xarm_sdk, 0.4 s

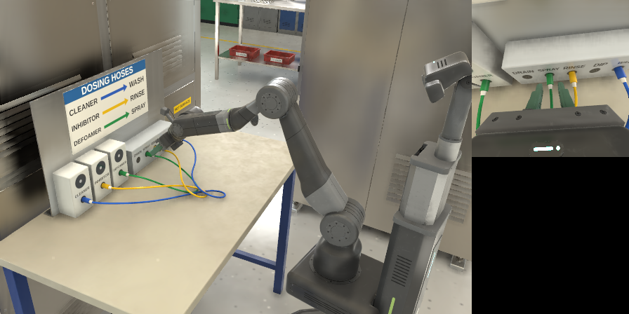R 785 87 897, 68 14 -72, 20 -98 0, 30. Base. Camera -345 1119 1693, 52 -71 -48, -79 -61 3
arm.set_servo_cartesian([785.2, 86.8, 896.6, 180.0, -44.2, 11.8])
arm.set_gripper_position(234)
base.move(0.0, 0.0, 0.0)

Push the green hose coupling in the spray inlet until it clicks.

arm.set_servo_cartesian([712.4, 71.2, 960.7, 179.9, -44.1, 11.8])
base.move(0.1, 0.0, 0.0)
